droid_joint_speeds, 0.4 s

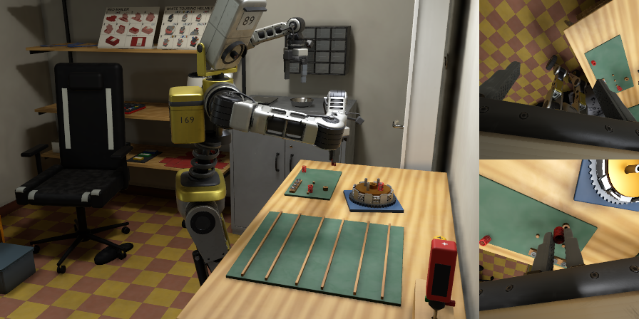R joints 78 21 -77 95 -100 100 -120, 436 -45 122, -1 1 -100, 20 -98 -1, 16. L joints 149 61 -124 100 -61 105 -125, 378 331 351, 0 0 -100, 35 -94 0, 110. Torso joints 468. Base. Camera -76 -1640 640, 11 95 -30, 99 -12 -1

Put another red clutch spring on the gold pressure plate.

[0.08, 0.17, 0.02, -0.62, 0.00, -0.08, -0.77, 0.93, 0.00, 0.00, 0.00, 0.00, 0.00, 0.00, 0.00, 0.00, 0.000, 0.000, 0.000, 0.000]
